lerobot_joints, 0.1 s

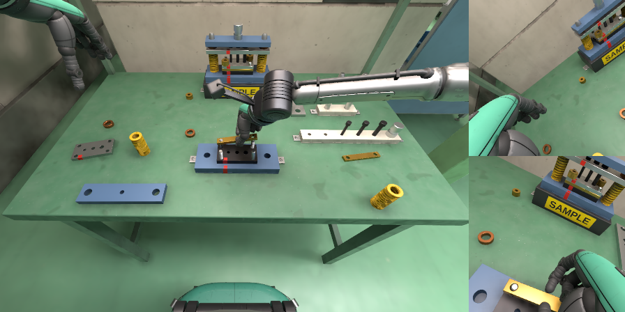R joints 105 35 -109 110 59 -58 95, 503 -9 69, -10 26 -96, 99 -3 -12, 6, tips 18 32 107, 19 60 108, 7 45 63, -10 43 56, -22 42 51. L joints 100 71 -71 112 -105 81 -139, 519 283 260, -1 0 -100, -100 0 1, 96, tips 15 12 123, 21 -106 124, 4 -106 125, -13 -107 122, -28 -104 102. Torso joints 235. Base. Head 0 44. Camera 140 0 459, 62 0 -79, 0 -100 0
{"right_j1.pos": 104.7, "right_j2.pos": 35.2, "right_j3.pos": -108.7, "right_j4.pos": 110.3, "right_j5.pos": 58.6, "right_j6.pos": -57.5, "right_j7.pos": 94.8, "right_grip.pos": 6, "right_thumb_x.pos": 17.7, "right_thumb_y.pos": 31.6, "right_thumb_z.pos": 107.2, "right_index_x.pos": 18.6, "right_index_y.pos": 60.0, "right_index_z.pos": 107.9, "right_middle_x.pos": 6.6, "right_middle_y.pos": 45.1, "right_middle_z.pos": 62.6, "right_ring_x.pos": -10.2, "right_ring_y.pos": 42.6, "right_ring_z.pos": 55.9, "right_little_x.pos": -21.8, "right_little_y.pos": 41.7, "right_little_z.pos": 51.2, "left_j1.pos": 99.5, "left_j2.pos": 70.9, "left_j3.pos": -70.8, "left_j4.pos": 112.5, "left_j5.pos": -105.3, "left_j6.pos": 81.3, "left_j7.pos": -139.1, "left_grip.pos": 100, "left_thumb_x.pos": 15.1, "left_thumb_y.pos": 12.0, "left_thumb_z.pos": 123.1, "left_index_x.pos": 21.1, "left_index_y.pos": -105.7, "left_index_z.pos": 124.2, "left_middle_x.pos": 4.0, "left_middle_y.pos": -106.2, "left_middle_z.pos": 125.3, "left_ring_x.pos": -12.6, "left_ring_y.pos": -106.9, "left_ring_z.pos": 121.5, "left_little_x.pos": -28.1, "left_little_y.pos": -104.4, "left_little_z.pos": 102.2, "t1.pos": 234.7, "forward.pos": 0.0, "left.pos": 0.0, "turn_left.pos": 0.0, "pan.pos": 0.1, "tilt.pos": 44.2}

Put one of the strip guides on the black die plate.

{"right_j1.pos": 104.6, "right_j2.pos": 35.2, "right_j3.pos": -108.7, "right_j4.pos": 110.4, "right_j5.pos": 58.4, "right_j6.pos": -57.6, "right_j7.pos": 95.0, "right_grip.pos": 0, "right_thumb_x.pos": 17.1, "right_thumb_y.pos": 39.6, "right_thumb_z.pos": 102.0, "right_index_x.pos": 19.2, "right_index_y.pos": 51.6, "right_index_z.pos": 103.6, "right_middle_x.pos": 6.6, "right_middle_y.pos": 45.1, "right_middle_z.pos": 62.5, "right_ring_x.pos": -10.3, "right_ring_y.pos": 42.9, "right_ring_z.pos": 55.6, "right_little_x.pos": -21.3, "right_little_y.pos": 41.2, "right_little_z.pos": 51.7, "left_j1.pos": 99.5, "left_j2.pos": 70.9, "left_j3.pos": -70.8, "left_j4.pos": 112.5, "left_j5.pos": -105.3, "left_j6.pos": 81.3, "left_j7.pos": -139.1, "left_grip.pos": 100, "left_thumb_x.pos": 15.0, "left_thumb_y.pos": 12.0, "left_thumb_z.pos": 123.1, "left_index_x.pos": 21.1, "left_index_y.pos": -105.7, "left_index_z.pos": 124.2, "left_middle_x.pos": 3.9, "left_middle_y.pos": -106.2, "left_middle_z.pos": 125.3, "left_ring_x.pos": -12.6, "left_ring_y.pos": -106.9, "left_ring_z.pos": 121.5, "left_little_x.pos": -28.2, "left_little_y.pos": -104.4, "left_little_z.pos": 102.2, "t1.pos": 234.8, "forward.pos": 0.0, "left.pos": 0.0, "turn_left.pos": 0.0, "pan.pos": 0.1, "tilt.pos": 44.2}
